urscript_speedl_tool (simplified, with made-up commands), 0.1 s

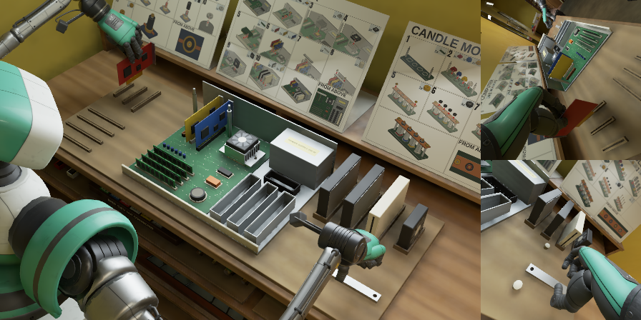R 228 967 723, 1 100 0, 61 0 79, 18, tips 17 24 107, 17 70 107, 6 44 74, -10 40 66, -21 39 59. L -296 862 1358, 22 93 29, -79 -1 61, 0, tips 15 -40 124, 24 -52 125, 6 -51 125, -10 -40 59, -21 -40 54. Base. Camera 1026, 0 68 74, 100 0 0

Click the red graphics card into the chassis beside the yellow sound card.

right: speedl(in_tool([0.000, 0.000, 0.000, 0.00, 0.00, 0.00]), a=5)
right: rq_move(207)
right: set_thumb([0.000, 0.000, 0.000])
right: set_index([0.000, 0.000, 0.000])
right: set_middle([0.000, 0.000, 0.000])
right: set_ring([0.000, 0.000, 0.000])
right: set_little([0.000, 0.000, 0.000])
left: speedl(in_tool([-0.024, -0.202, -0.110, 0.03, -0.06, 0.03]), a=5)
left: rq_move(255)
left: set_thumb([0.000, 0.000, 0.000])
left: set_index([0.000, 0.000, 0.000])
left: set_middle([0.000, 0.000, 0.000])
left: set_ring([0.000, 0.000, 0.000])
left: set_little([0.000, 0.000, 0.000])
set_base([0.000, 0.000, 0.00])
